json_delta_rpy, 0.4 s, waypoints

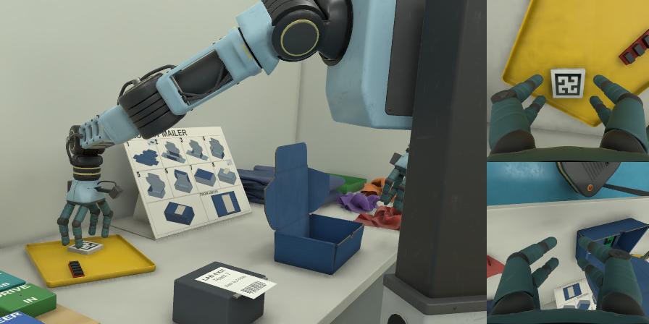R 428 -222 123, -3 43 -90, -66 67 34, 30, tips 19 -23 131, 19 23 131, -19 23 131, -19 -23 131. L 460 549 38, -1 0 -100, -79 61 0, 71, tips 19 44 131, 19 -44 131, -19 -44 131, -19 44 131. Base. Camera -676 522 392, 95 -28 -15, -27 -96 6

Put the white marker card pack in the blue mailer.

{"right": {"position": {"x": 0.2, "y": 0.0, "z": -0.1}, "rotation": {"roll": 0.1, "pitch": 0.0, "yaw": 0.0}, "thumb": {"thumb_x": 0.0, "thumb_y": -0.2, "thumb_z": 0.0}, "index": {"index_x": 0.0, "index_y": 0.3, "index_z": 0.1}, "middle": {"middle_x": 0.0, "middle_y": 0.3, "middle_z": 0.1}, "ring": {"ring_x": 0.0, "ring_y": -0.3, "ring_z": 0.1}}, "left": {"position": {"x": 0.9, "y": 0.5, "z": -19.3}, "rotation": {"roll": 0.2, "pitch": -0.1, "yaw": 0.1}, "grip": 0.65, "thumb": {"thumb_x": 0.0, "thumb_y": 0.2, "thumb_z": 0.0}, "index": {"index_x": 0.0, "index_y": -0.4, "index_z": 0.0}, "middle": {"middle_x": 0.0, "middle_y": -0.9, "middle_z": -0.1}, "ring": {"ring_x": 0.0, "ring_y": 0.9, "ring_z": -0.1}}, "base": {"forward": -0.1, "left": 0.2, "turn_left": 0.0}}
